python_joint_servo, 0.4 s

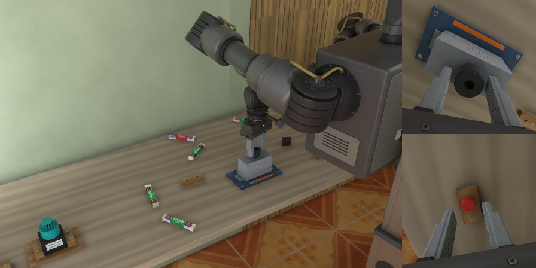R joints 85 29 -120 131 -67 -24 -75, 341 -212 60, 0 0 -100, 99 -11 0, 34. L joints 102 0 -128 111 -50 -1 -157, 418 59 106, 0 0 -100, -11 99 0, 44. Torso joints 775. Base. Camera -397 895 858, 69 -51 -51, -61 -79 -3
right.servo_j([1.482, 0.498, -2.094, 2.284, -1.175, -0.421, -1.310])
right.gripper.move(0.034)
left.servo_j([1.783, 0.003, -2.238, 1.943, -0.879, -0.021, -2.744])
left.gripper.move(0.044)
torso.move(0.775)
base.move(0.000, 0.000, 0.000)

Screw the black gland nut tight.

left.servo_j([1.738, 0.033, -2.177, 1.933, -0.951, -0.038, -2.194])
